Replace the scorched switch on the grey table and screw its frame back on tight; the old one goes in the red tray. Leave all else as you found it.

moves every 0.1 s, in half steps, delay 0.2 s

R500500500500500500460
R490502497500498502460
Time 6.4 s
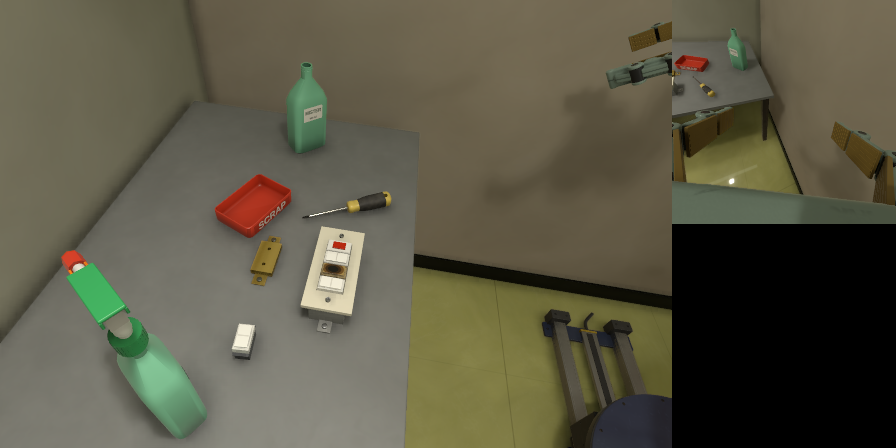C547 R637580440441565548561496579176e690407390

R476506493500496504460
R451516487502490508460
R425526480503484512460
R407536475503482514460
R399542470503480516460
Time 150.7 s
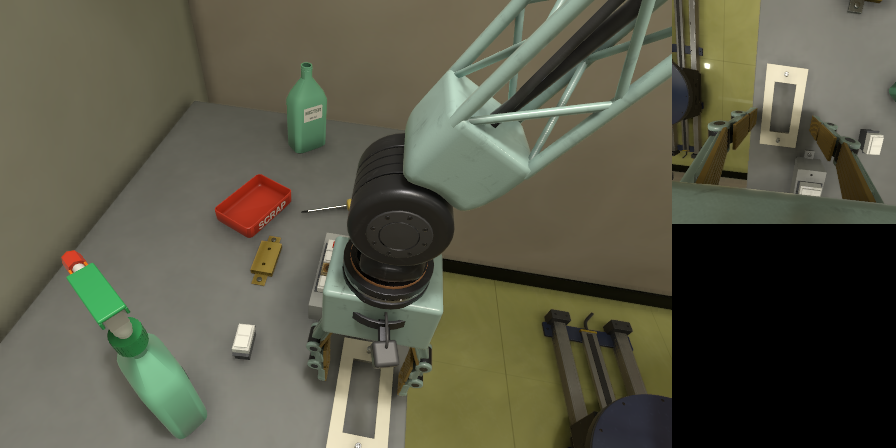C547 R510637311501600492402503518095e579457312

R474470609452502505500
R476476607449502509500
R476488607447502515500
R478498603447502519500
R485504587453500521500
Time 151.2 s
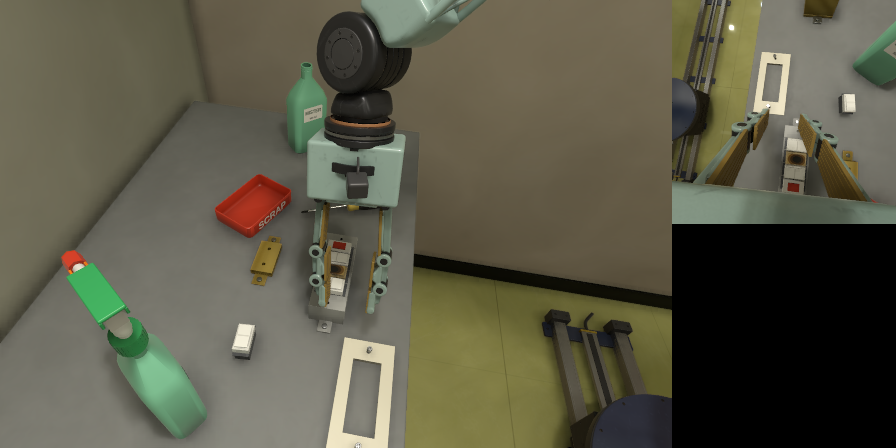C547 R504627339499589455402508518060e583471350

R489508559465500518500
R494506530479502513500
R497504512
hold
R500502500
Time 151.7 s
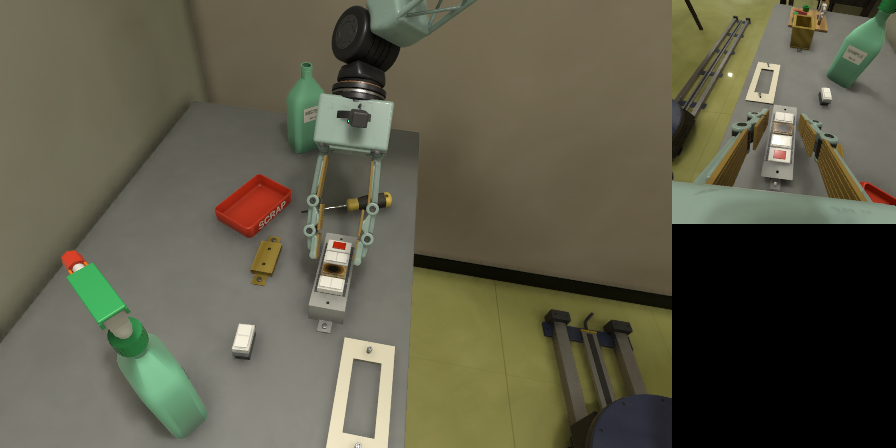C547 R501627356489571431401500516060e587489370

hold
hold
R500508498
R500516496
R498524494
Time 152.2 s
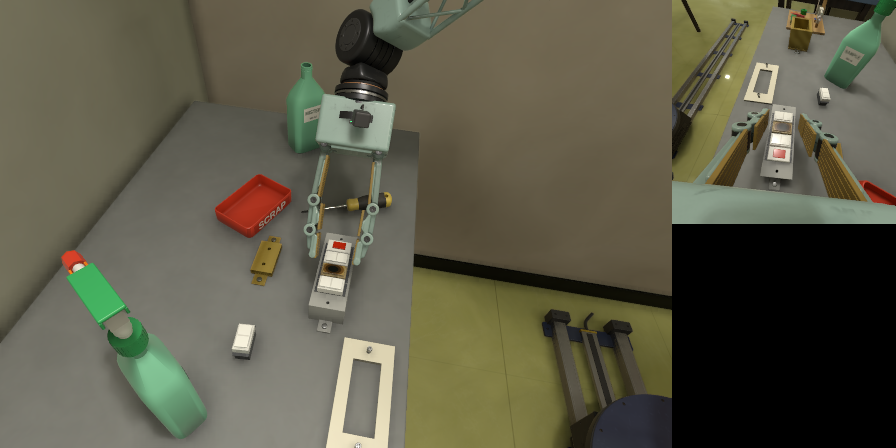C547 R501628356488571431401500517060e587489370

R498530492
R498530494
R500526496
R500514498500500500500
R500510500
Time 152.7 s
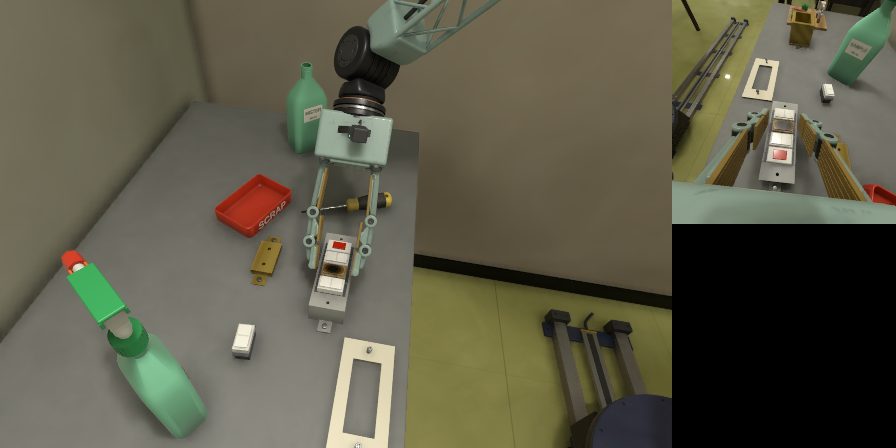C547 R501635354488571431401500517060e585494370

R500504500
hold
R500500500500500500460
R500500500500500500460
R500500500500500500460
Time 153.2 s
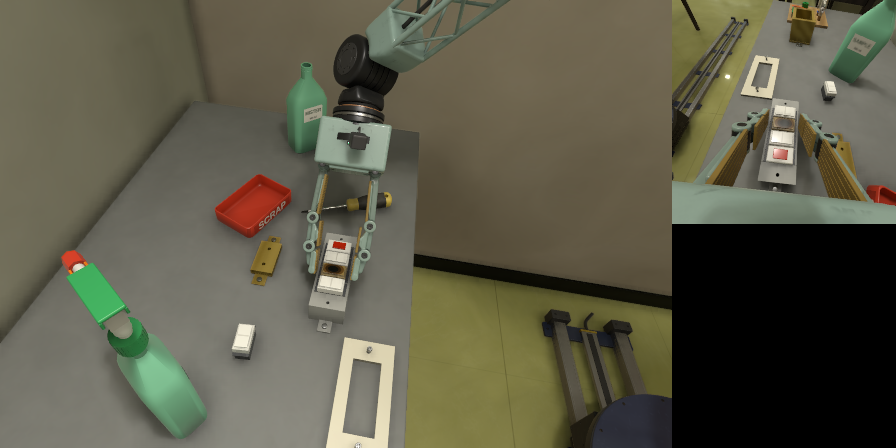C547 R501636354488571430401500517060e585495370

R500500500500500500460
R500500500500500500490
R500500500500500500490
R500500500500500500490
hold
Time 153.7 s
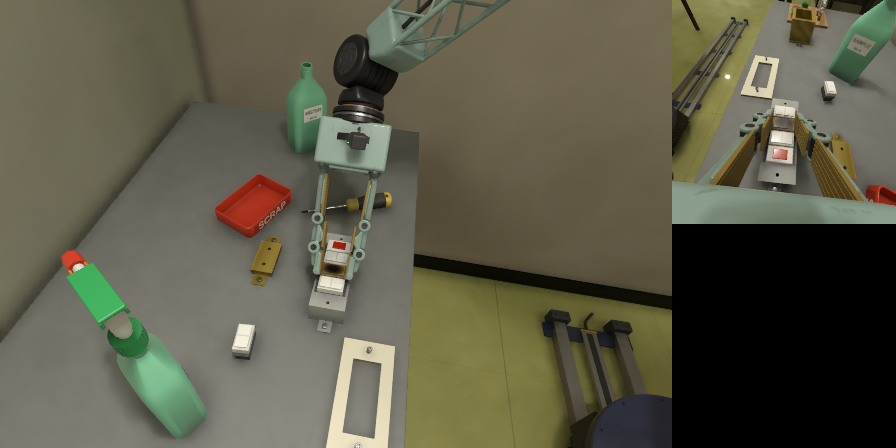C547 R500636354488571430401500517042e585495370

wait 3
R500496500
R500492500
R500484500
R500478500
R500470500
R500468502
R500458504
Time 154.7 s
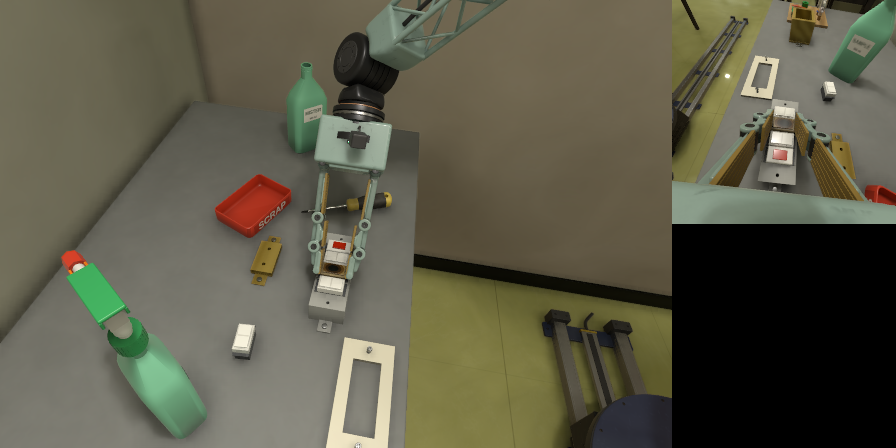C547 R501635354488572431401500517042e585493369

R502460504
R502460504
R502472502
R502478500
R500490498
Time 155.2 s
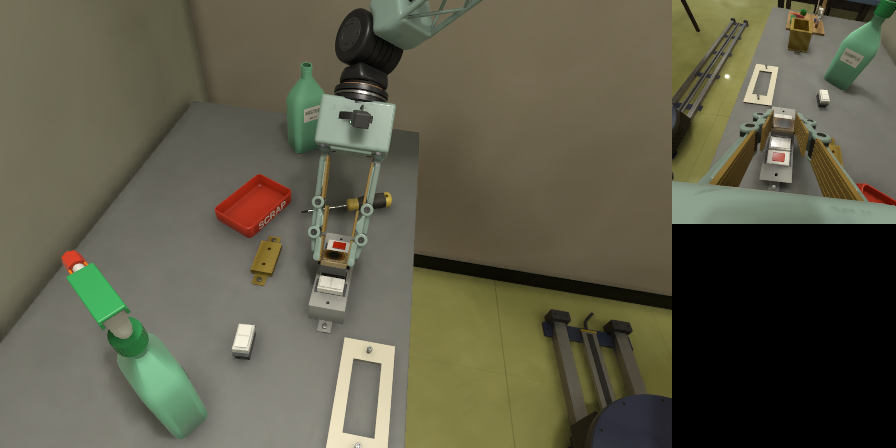C547 R501626354488571431401500517042e587486369

R498500498
hold
hold
hold
R491494510500508500500
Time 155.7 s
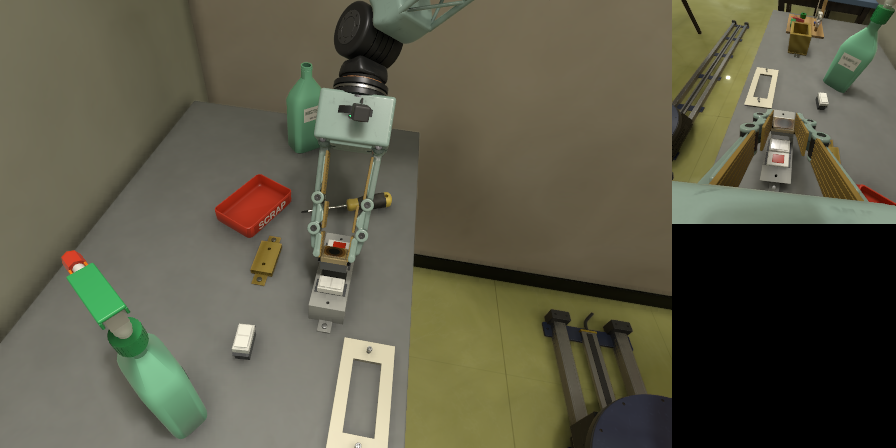C547 R500624354488571430401500517042e587486369

R481486525500518500500
R463480546500534500500
R446482565500548500500
R436488579500556502500
R429498584502560504500
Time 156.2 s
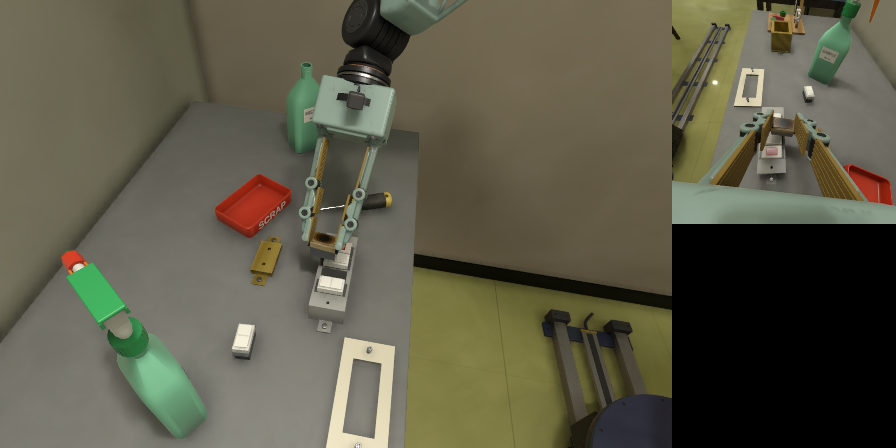C547 R493621363474571434408502538042e590483372

R427506586504564502500
R425510586504564502500
R425518586504564502500
R427524584504564502500
R432526578504562502500
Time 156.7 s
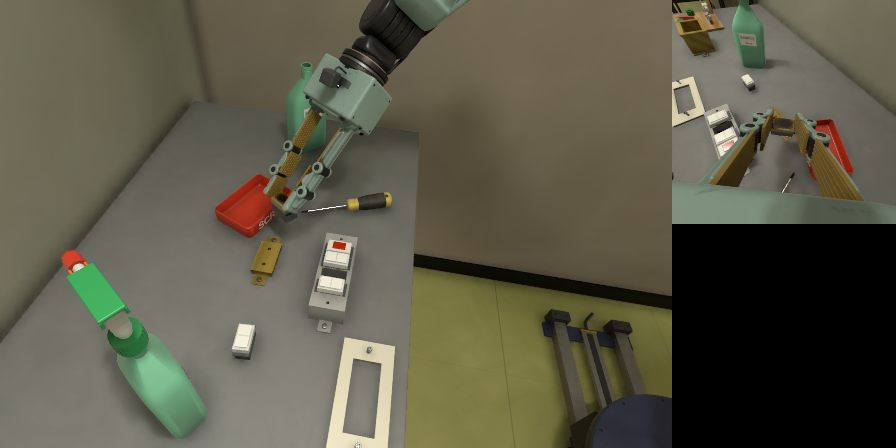C547 R473623386444571457441502580042e593482375

R438524571506558502500
R453520554506544502500
R470516532506530500500
R485508515504516500500
hold
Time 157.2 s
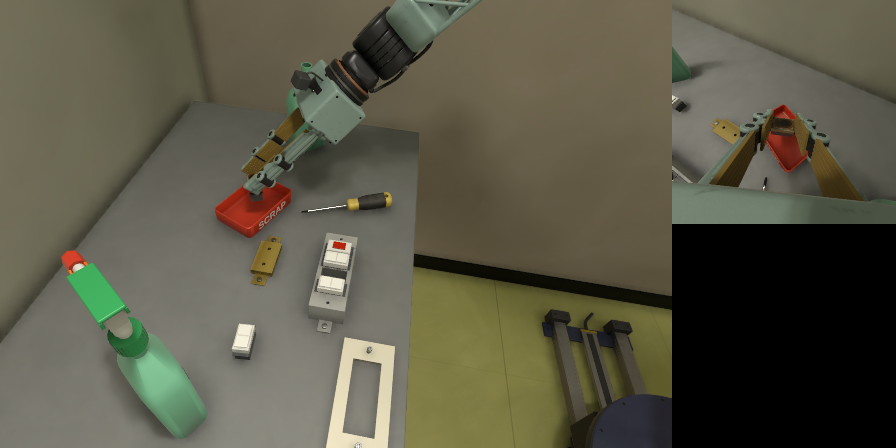C547 R459628402431571484479501598042e589485372

hold
hold
R500502500500500500500
R500506500
R500516500
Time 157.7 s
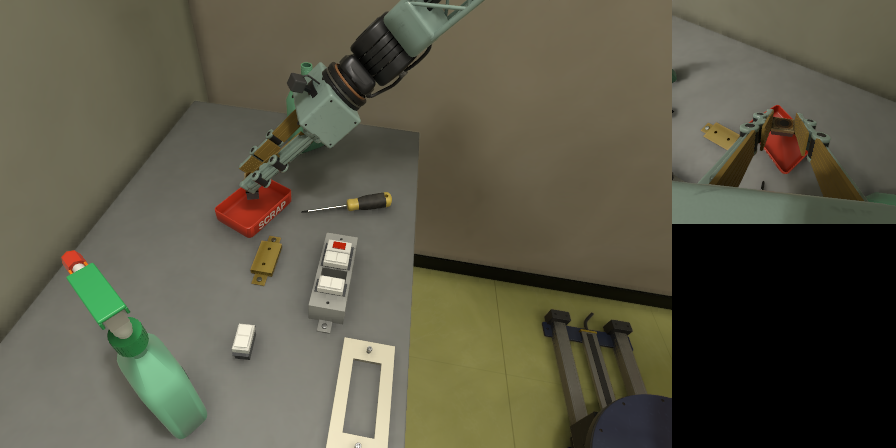C547 R459629402431571487482500598042e589485371

R498528500
R498542502
R500544502
R500538500
R500526500
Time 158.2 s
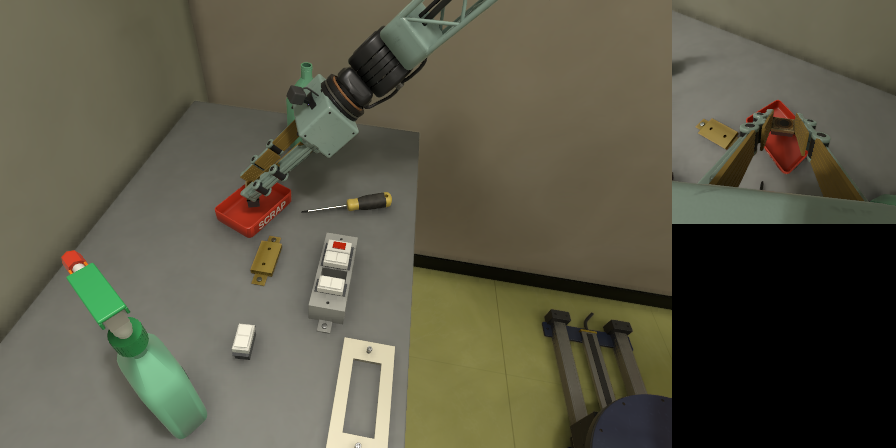C547 R459637402431571487481500598042e587492372

R500516500
R500508500
hold
hold
hold
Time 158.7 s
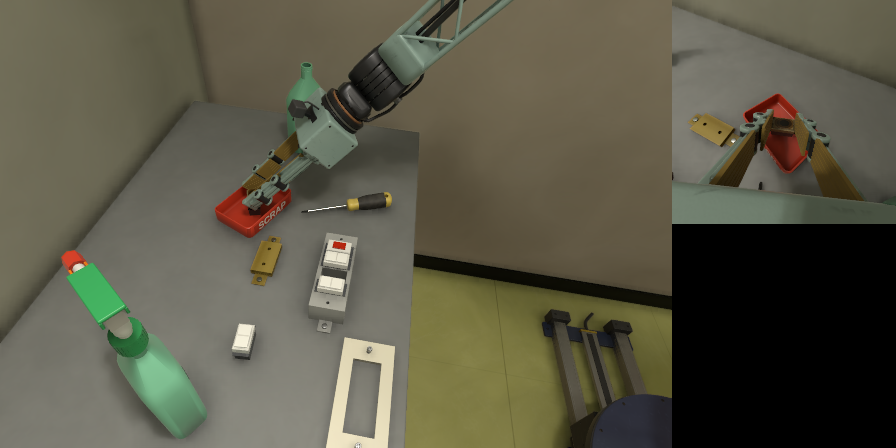C547 R459641402431571487482500598042e586495372

R500500500500500500514
hold
hold
hold
hold
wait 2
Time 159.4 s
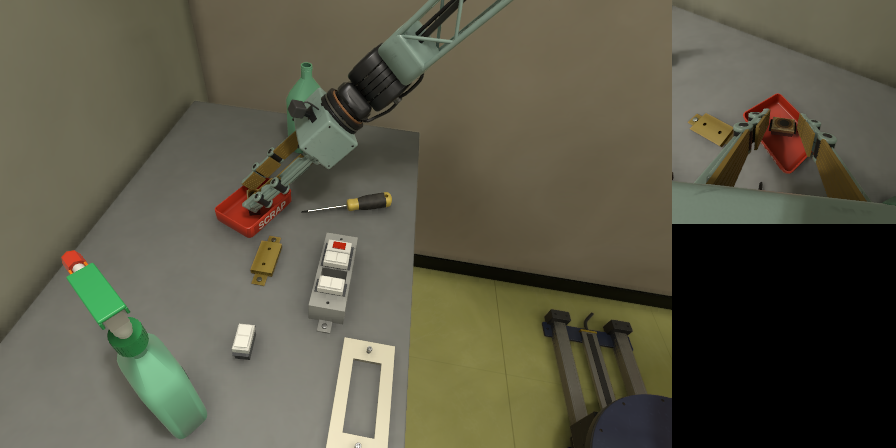C547 R459641402431571487482500598057e586495372

hold
R500492500
R500480500
R502460500
R502448500
R500440500
R498444498
R500456498
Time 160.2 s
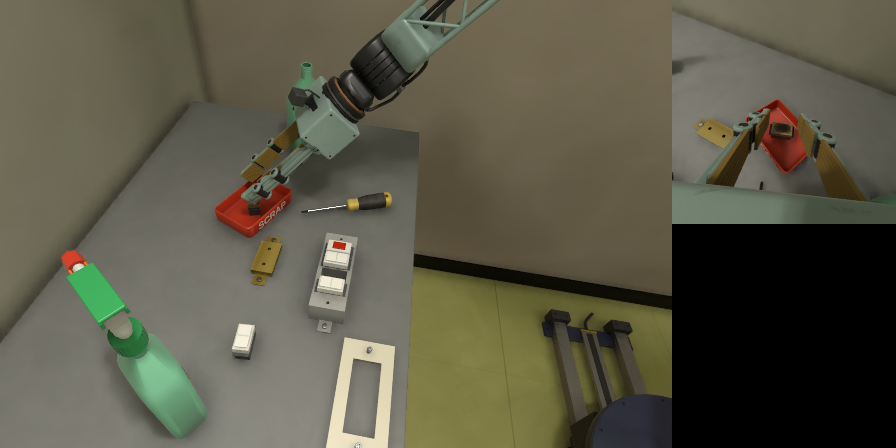C547 R459632403430571487482500598057e588486371

R502474500
R500490502
hold
hold
hold
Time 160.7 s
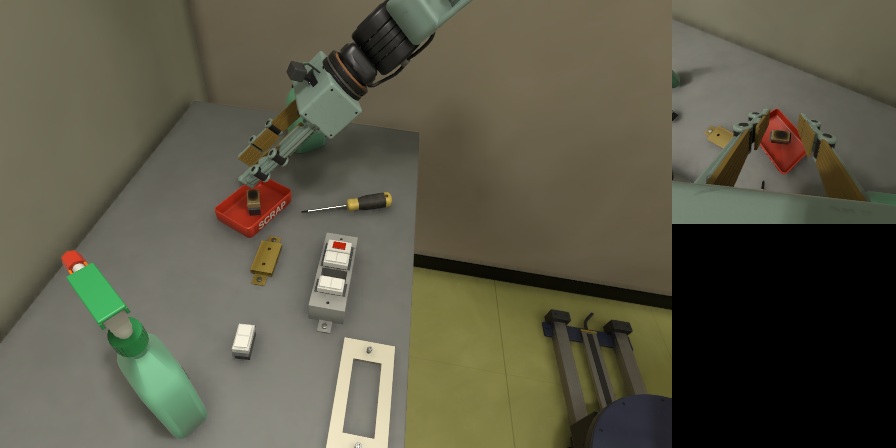C547 R459623403431571487482500598057e590481370

B500503500
B500514500
B500528500
R498498496 B500541500
B500550501
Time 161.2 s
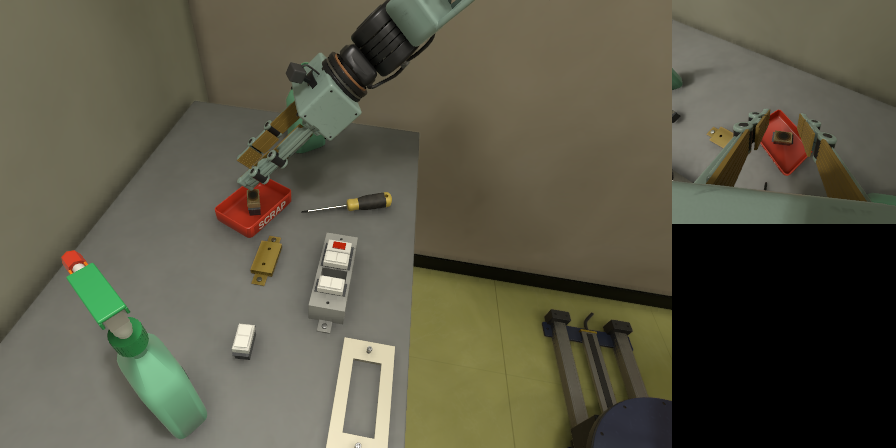C547 R458624397431571486481500598057e589481365

B500555500
R500500498 B500554500
B500548500
B500538500
B500525500
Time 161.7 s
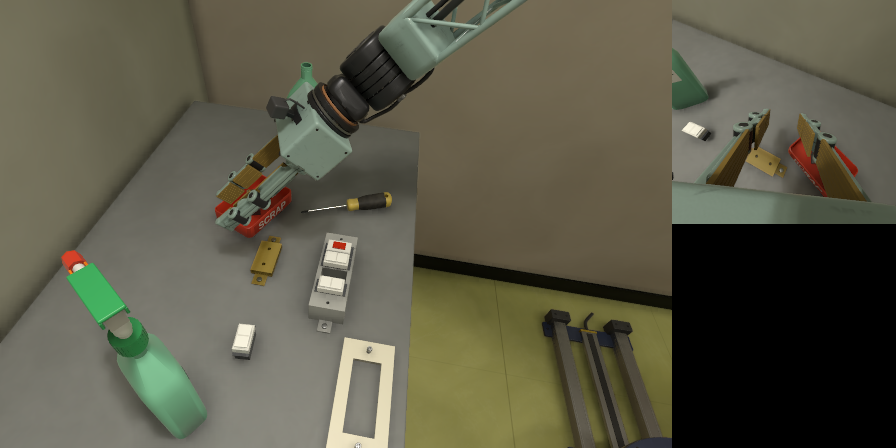C547 R453623369431571487482500598057e584481337

B500511500
hold
hold
hold
hold
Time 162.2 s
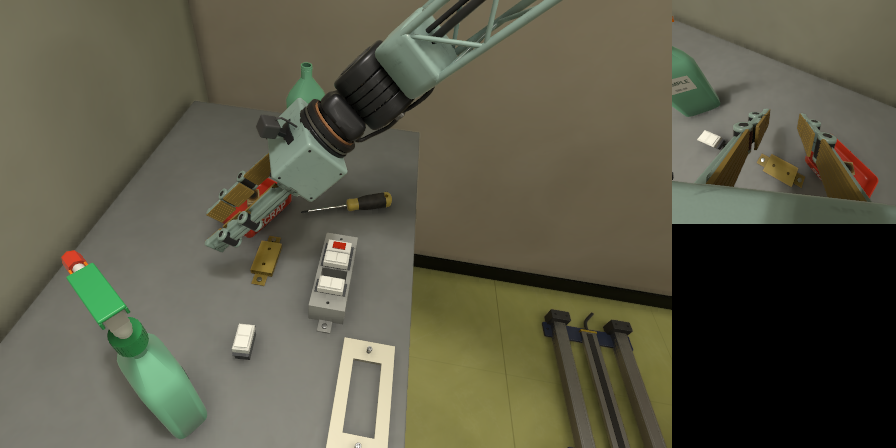C547 R452624363431571487482500598057e583481330

hold
R505500490500502500503
R509500480500504500503
R514500465500506500500
R521502453500510500500
R523502445500510500500
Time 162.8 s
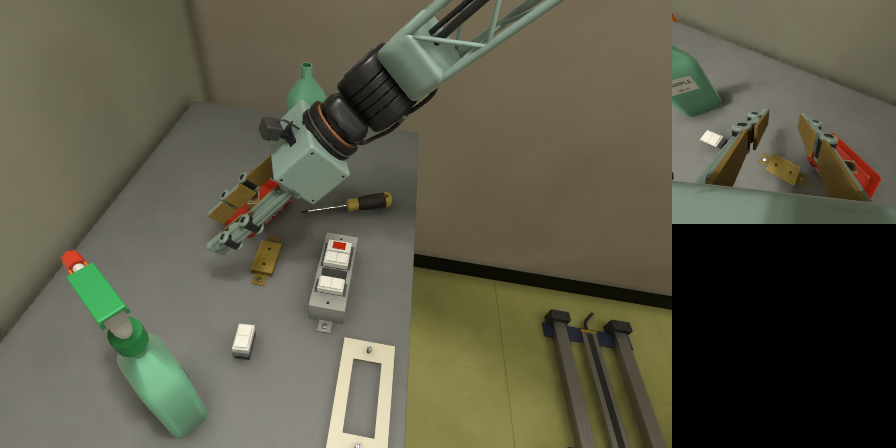C547 R453624360430571488484500599060e583478328

R525502441500510498500
R525506443500510498500
R525504441500510498500
R523506443500510498500
R523506443500510498500
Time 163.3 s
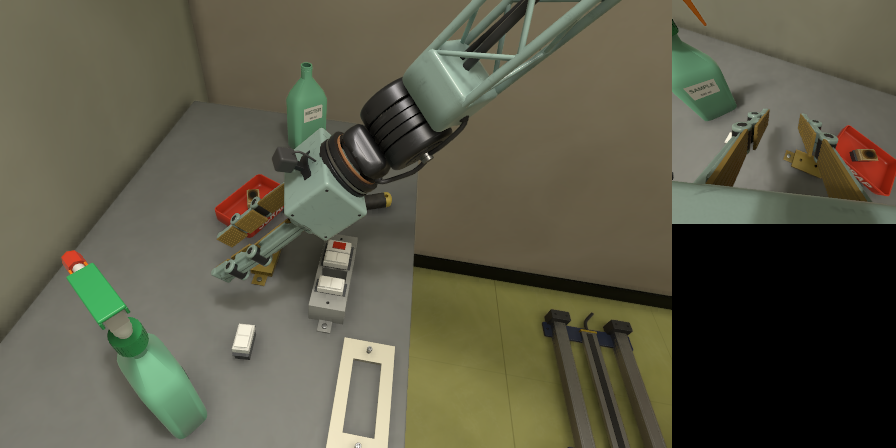C547 R460624345429570496493500600060e581468317

R525508443498510498500
R523512443498510498500
R521514443500510498500
R521516447500510498500
R516514461
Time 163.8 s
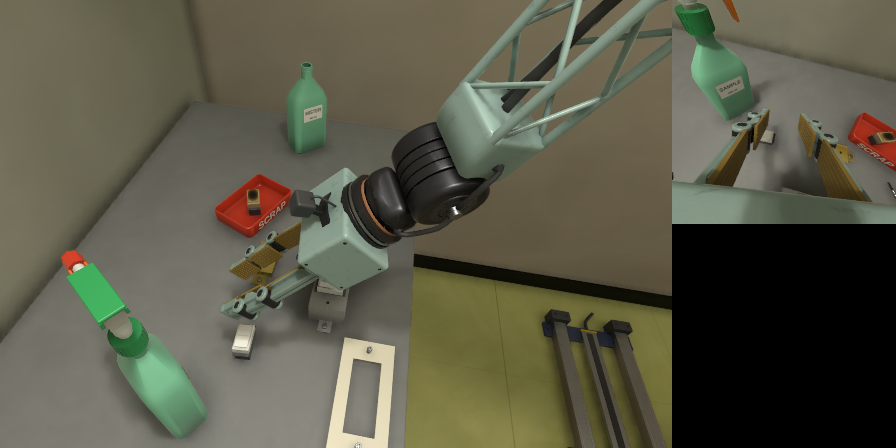C547 R466627330429570502504500600060e579463305

R511512477500504498500
R505506488
hold
hold
hold
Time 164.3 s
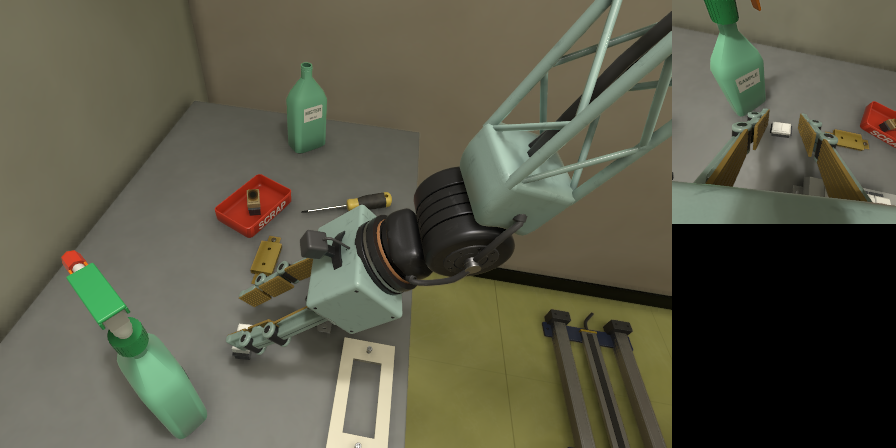C547 R469629322430571506508500600060e577463300

hold
hold
hold
R498510500
R494520500
R488536501
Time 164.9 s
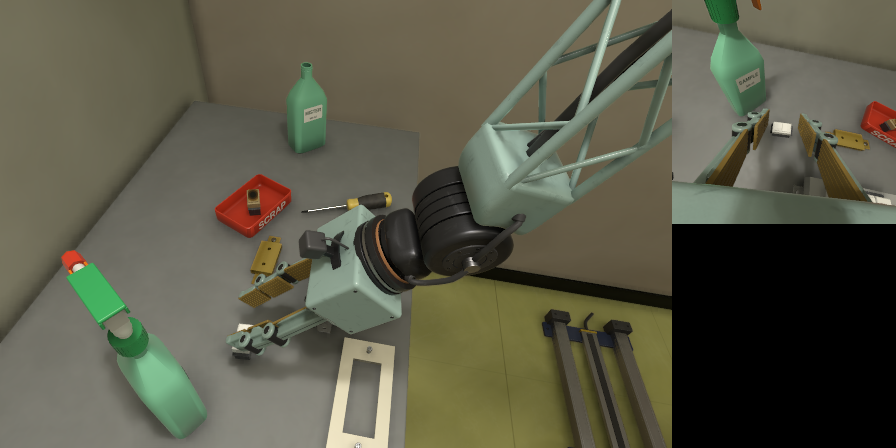C547 R469630322430571506508500600060e577463300

R484544501
R488546501
R492534500500500502500
R498520500
R498514500
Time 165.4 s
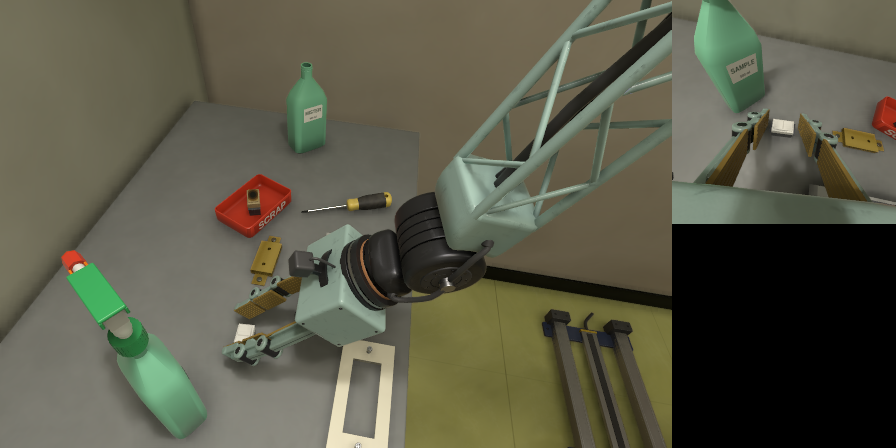C547 R466640322430571506508500600060e573473301

hold
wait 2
R500500500500500500460
R500500500500500500460
R500500500500500500460
R500500500500500500460
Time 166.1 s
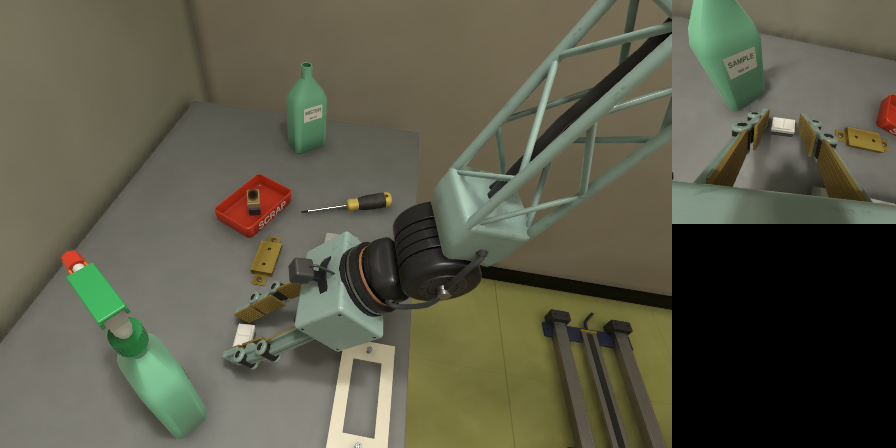C547 R466642322430571506508500600060e572475301

R500500500500500500460
R502500500500500500490
R500500500500500500490
R500500500500500500490
hold
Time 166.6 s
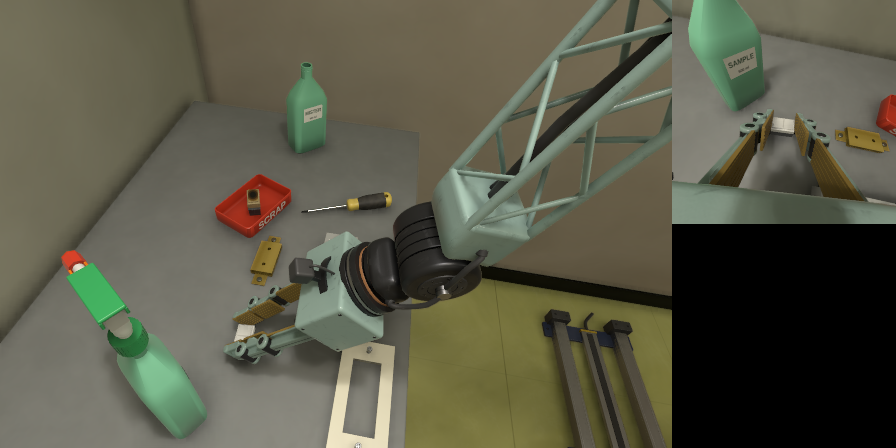C547 R466642322430571506508500600042e572475301

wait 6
R500500502
hold
hold
hold
R502494502
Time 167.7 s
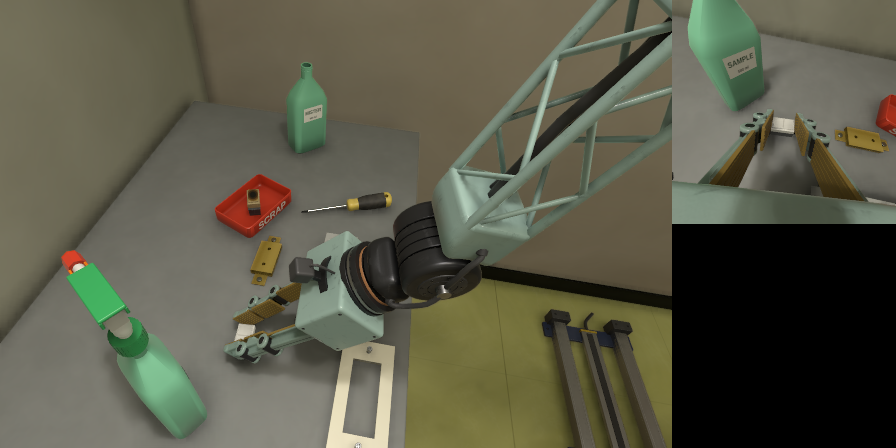C547 R466642323430571506508500600042e572475302

R502488502500498500500
R506480504500492500500
R508476508500486500500
R511472513498480500500
R513476513498474500500
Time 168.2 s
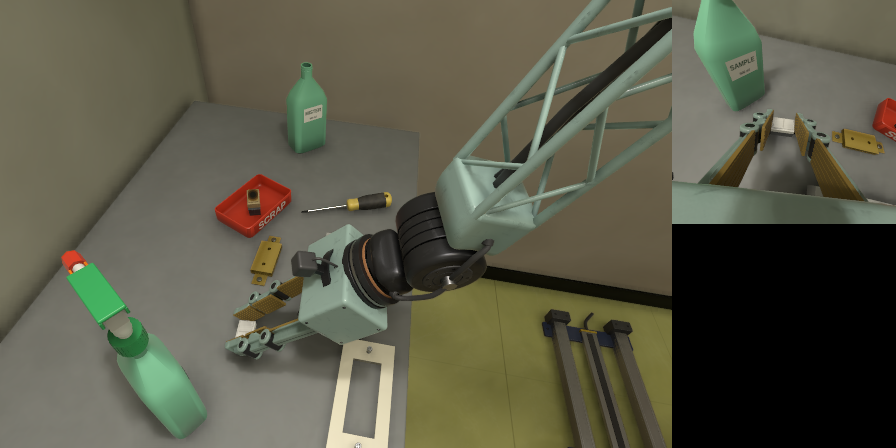C547 R467638324429571503503499600042e574472304

R517480515498472500500
R519482517498472500500
R521482517498474500500
R521480517498472500500
R521480521498472500500
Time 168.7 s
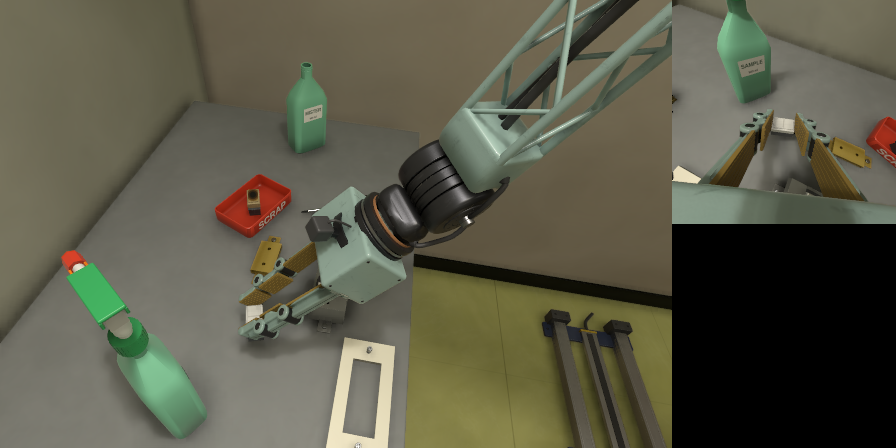C547 R472632328431571487480499598042e580468315

R523480521498470500500
R525482523498468500500
R527482523498466500500
R529480528498464500500
R530480530498462500500
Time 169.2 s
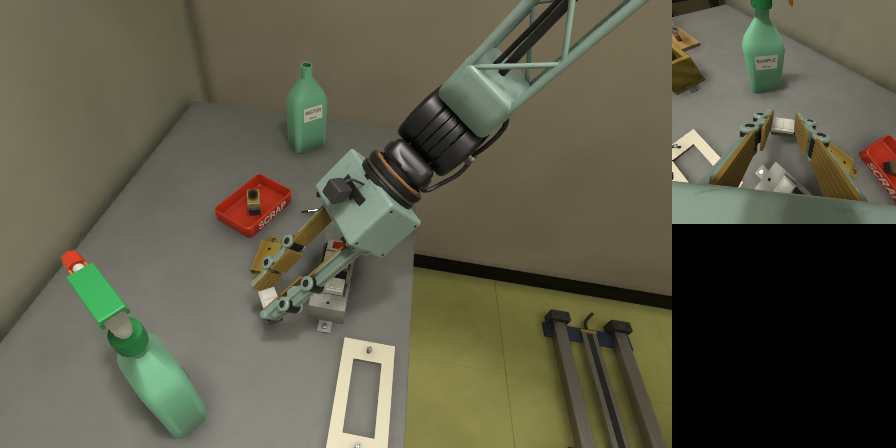C547 R478627333437571468454499589042e587468327

R536480532498456500500
R538482536498452500500
R544484540498450500500
R546486543498448500500
R546490543498448500500
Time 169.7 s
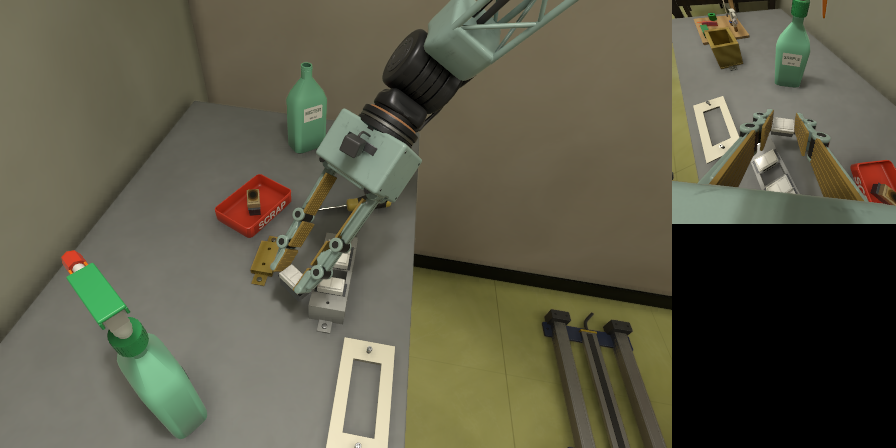C547 R488622342455571446423500564042e592476340

R544496540498448500500
R540508534498454500500
R534516530498460500500
R525516519498470500500
R513514511498482500500
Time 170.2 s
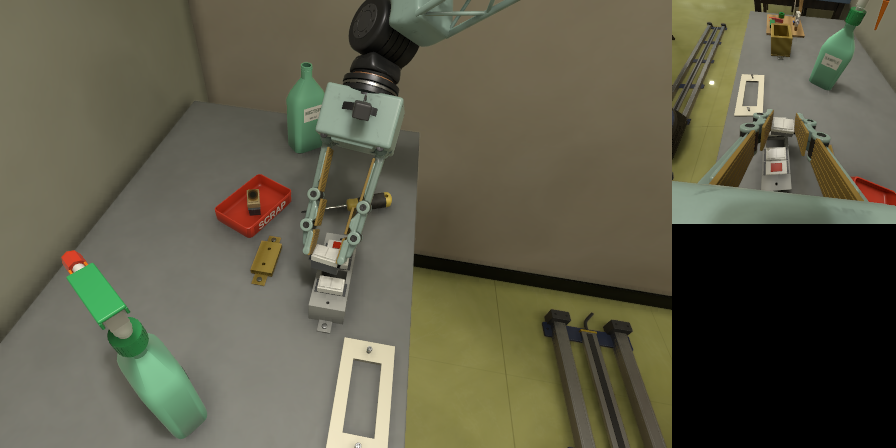C547 R499621353482571432403500525042e591496349

R506508502500492500500
hold
hold
hold
R498506500
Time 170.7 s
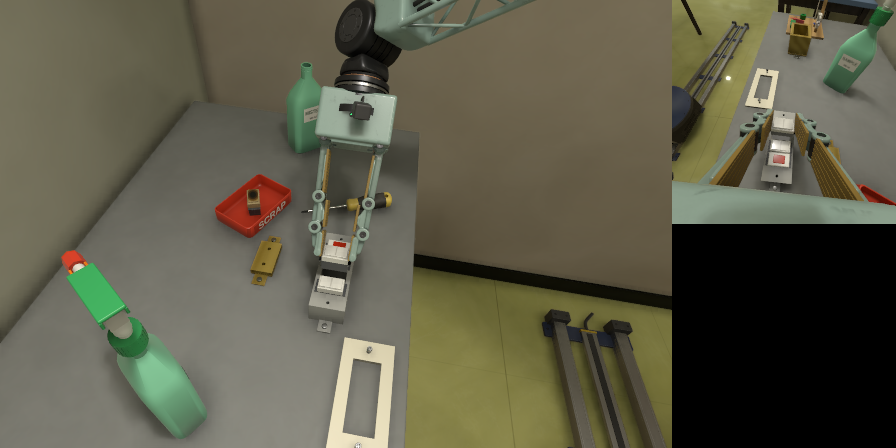C547 R501623354488571430401500517042e590502350

R498512500
R498520500
R500522500
R500524500
R500522500
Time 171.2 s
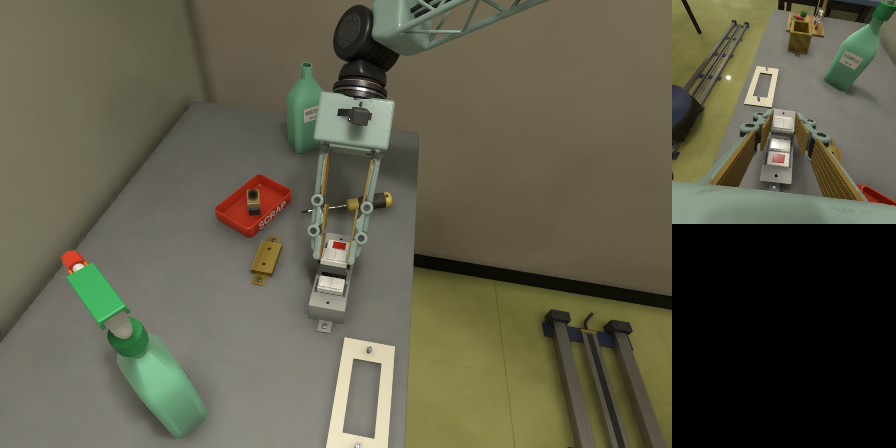C547 R500627354489571430401500517042e589505350

R500520500
R500520500
R500520500
R500522500
R500526500
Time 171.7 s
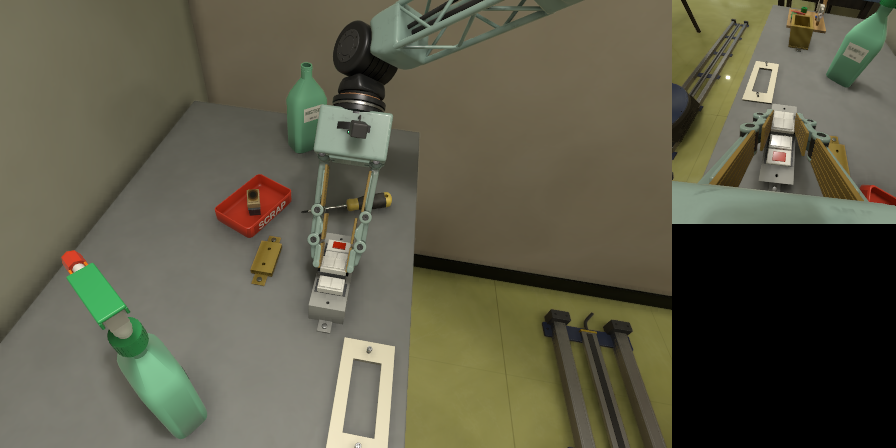C547 R500632354488571430401500517042e589510351

R500528498
R500528498
R500524498
hold
hold
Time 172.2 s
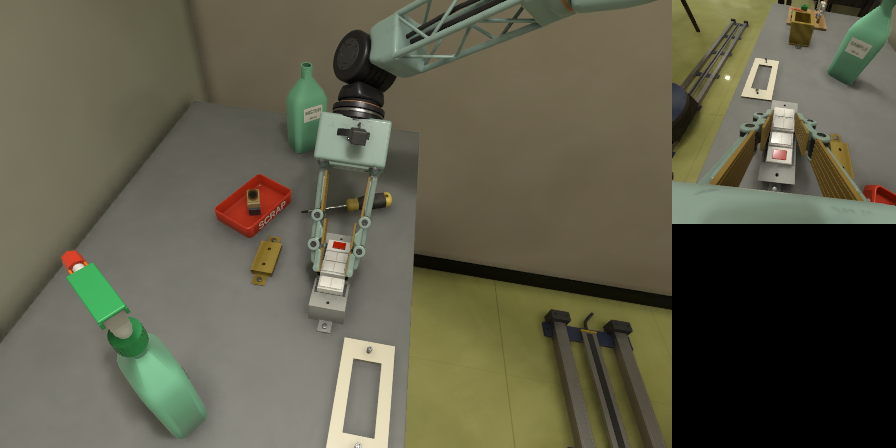C547 R500635354488570430401500517042e589513351

hold
R500516498
R500520498
R500524496
R498524496
hold
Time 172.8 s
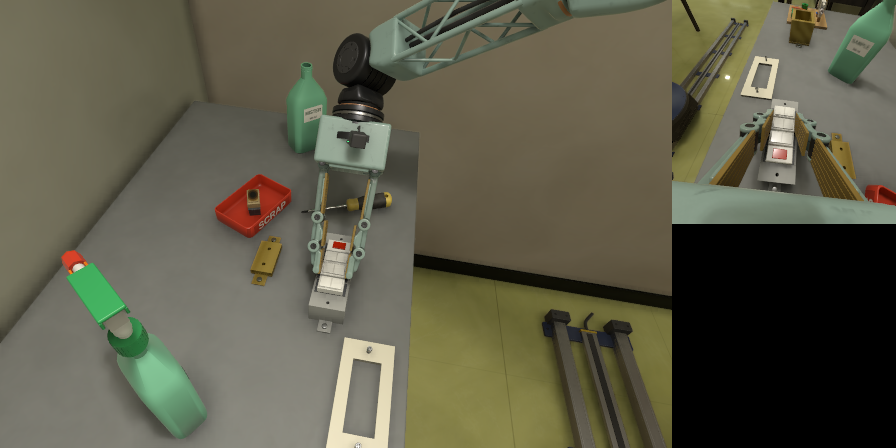C547 R500636354488570430401500517042e589514351

hold
R500516498
R500510498
R500504500
R500498500
hold
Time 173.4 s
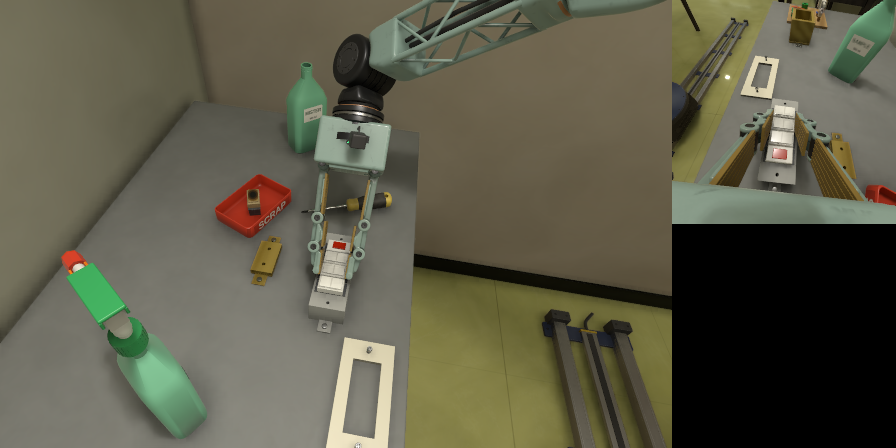C547 R500636354488571430401500517042e589514351

R500496500
hold
hold
R500498500
R500500500500500500517
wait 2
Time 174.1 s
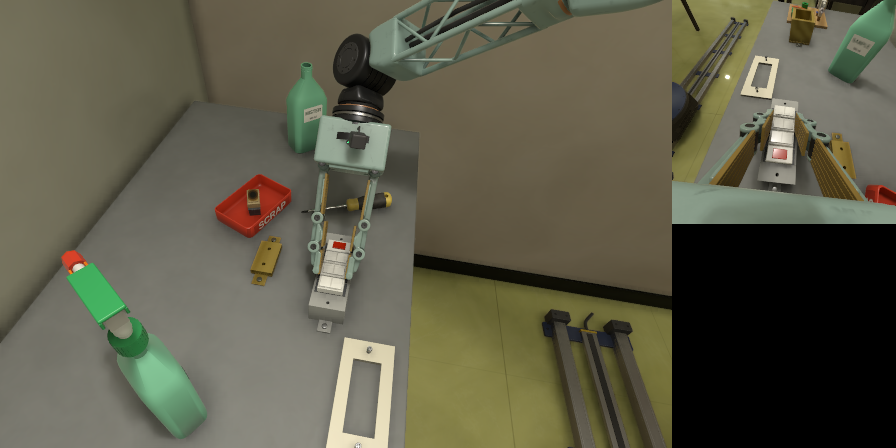C547 R500636354488571430401500517042e589513351

hold
hold
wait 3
R500492500
R500482500500500500540
R502468494504500496540
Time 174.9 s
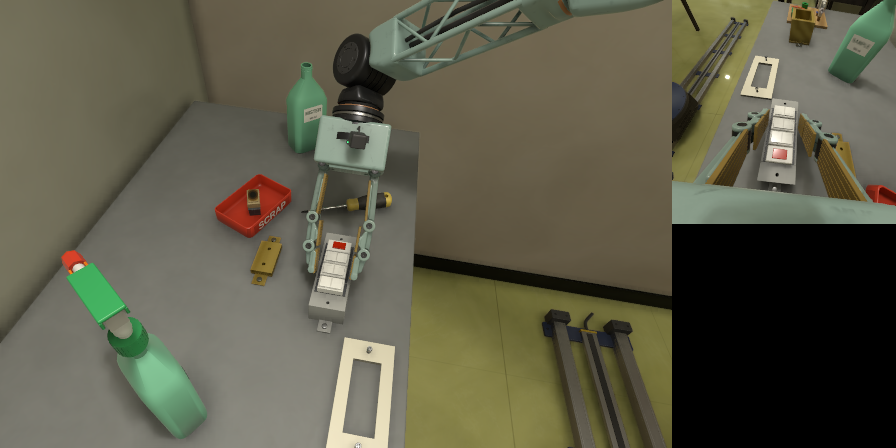C547 R500636354488571430401500517060e589513351

R503462482510502493540
R506464466521504487540
R511472453529504484530
R514484435535502482500
R516496425541502482500
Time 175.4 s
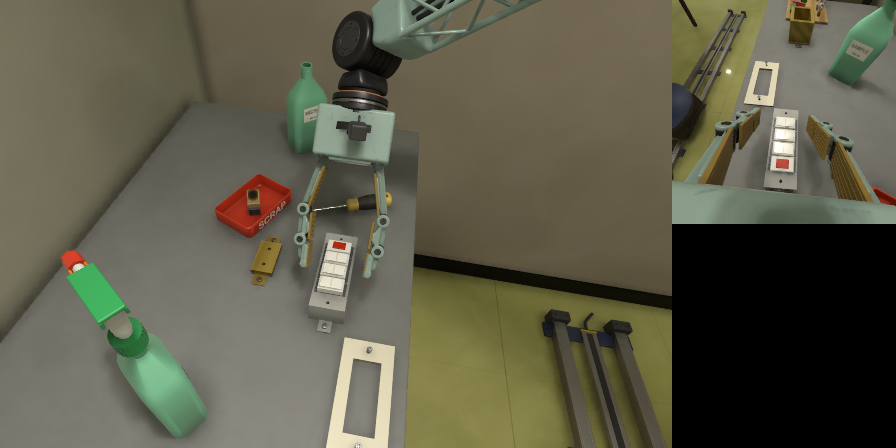C547 R502627347491579440402505521107e587492343

R519506415545500484500
R521514409547496487500
R521524403547494491500
R524532397544490494500
R526536399540488498500
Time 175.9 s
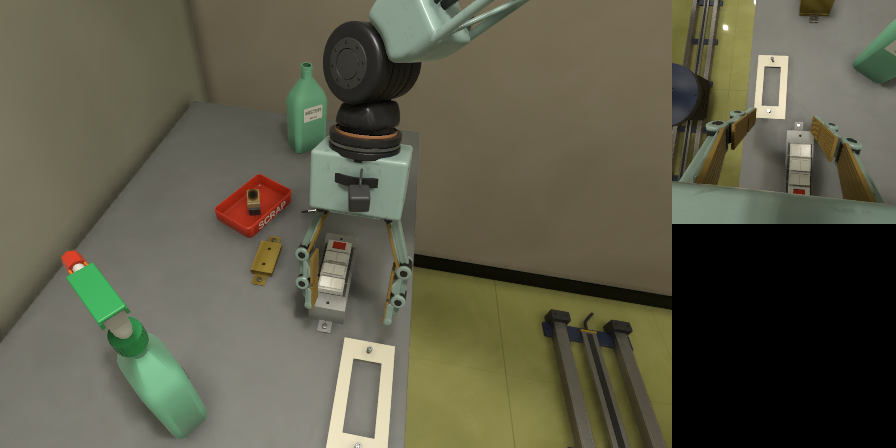C547 R507630325500596473403507524108e582464313

R523538409536490500500
R516532431526492501500
R510522455514494501500
R505512480
R502504494500498498500
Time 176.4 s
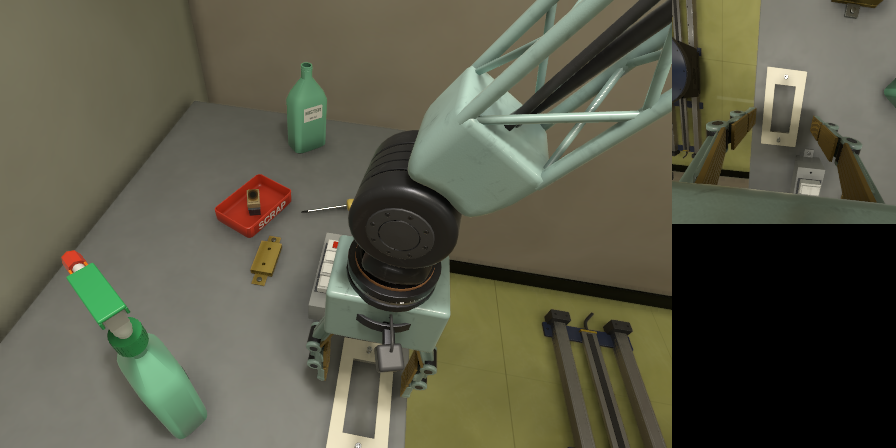C547 R512639304499600499402500517108e577456288

hold
R500502500500500500500
hold
R500500500
hold
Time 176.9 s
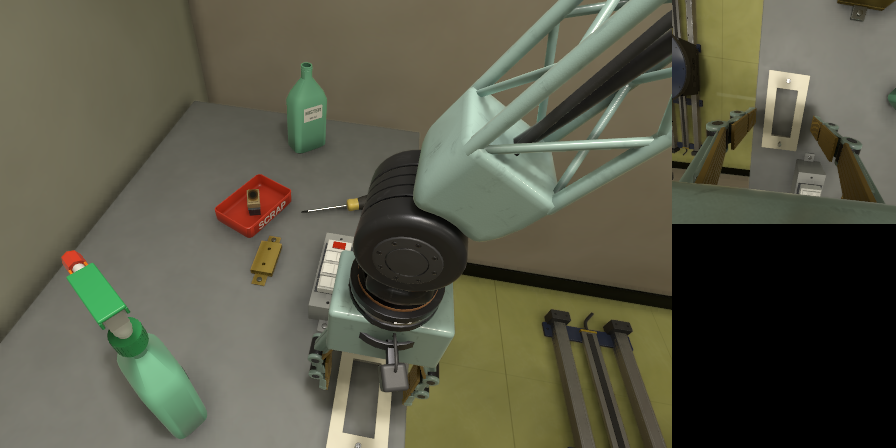C547 R512639303500600500401500517108e576457287

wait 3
R500508500
R500518500
R500530500
R500534500
R500534500
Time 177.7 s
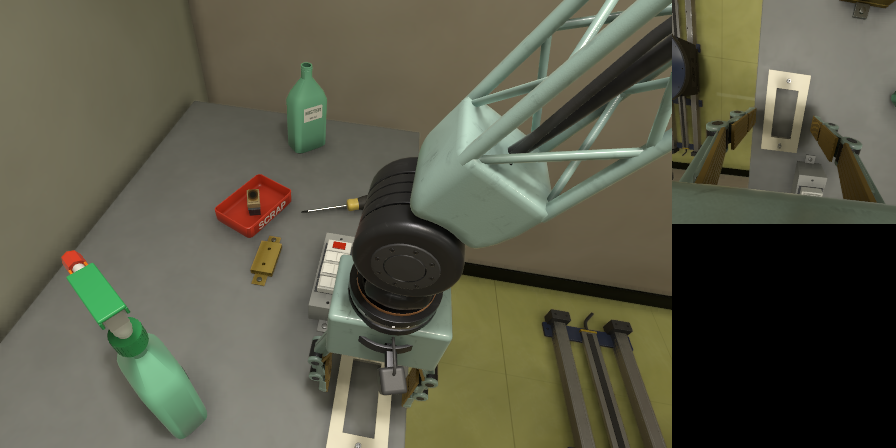C547 R513643303500600500401500517108e575459287

R500528500
R500518500
R500510500
hold
hold
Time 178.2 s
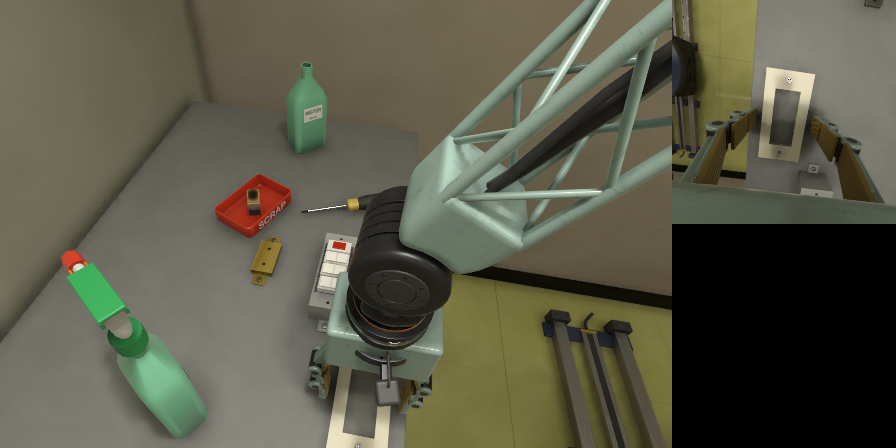C547 R512649303500600500401500517108e572464288

hold
R500500500500500500472
hold
hold
hold
hold
